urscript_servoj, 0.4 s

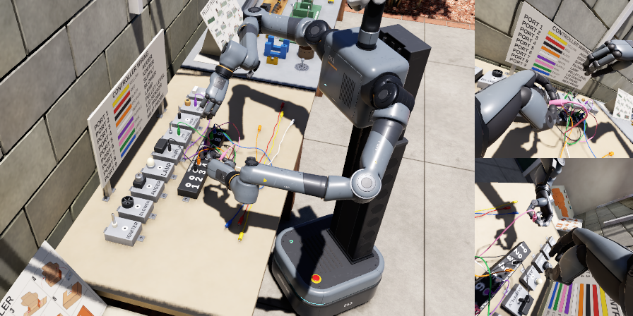R joints 49 74 -47 131 56 -59 8, 562 -141 283, 37 -21 -90, 54 84 2, 25, tips 17 26 123, 25 68 125, 6 67 124, -13 40 67. L joints 39 43 -39 86 126 -48 -1, 573 3 190, -46 -81 -36, -85 52 -10, 0, tips 16 -34 107, 25 -56 109, 6 -45 64, -14 -42 57. Torso joints 743. Base. Camera 1090 1214 1361, -32 -67 -66, -91 41 3
servoj([0.8561, 1.2930, -0.8173, 2.2914, 0.9757, -1.0231, 0.1331]) # right
rq_move(188) # right
set_thumb([0.017, 0.026, 0.123]) # right
set_index([0.025, 0.068, 0.125]) # right
set_middle([0.006, 0.067, 0.124]) # right
set_ring([-0.013, 0.040, 0.067]) # right
servoj([0.6828, 0.7449, -0.6816, 1.4995, 2.2023, -0.8465, -0.0218]) # left
rq_move(255) # left
set_thumb([0.016, -0.034, 0.107]) # left
set_index([0.025, -0.056, 0.109]) # left
set_middle([0.006, -0.045, 0.064]) # left
set_ring([-0.014, -0.042, 0.057]) # left
set_torso([0.743])
set_base([0.000, 0.000, 0.0000])

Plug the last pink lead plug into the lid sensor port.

servoj([1.0335, 0.9980, -0.9915, 2.3198, 0.6535, -1.3342, 0.3505]) # right
rq_move(187) # right
set_middle([0.006, 0.067, 0.125]) # right
set_ring([-0.013, 0.040, 0.066]) # right
servoj([0.6387, 0.5908, -0.5705, 1.3489, 2.4022, -1.0330, -0.1665]) # left
set_thumb([0.019, -0.044, 0.103]) # left
set_index([0.024, -0.046, 0.103]) # left
set_ring([-0.013, -0.042, 0.057]) # left
set_base([0.000, 0.000, -0.0001])
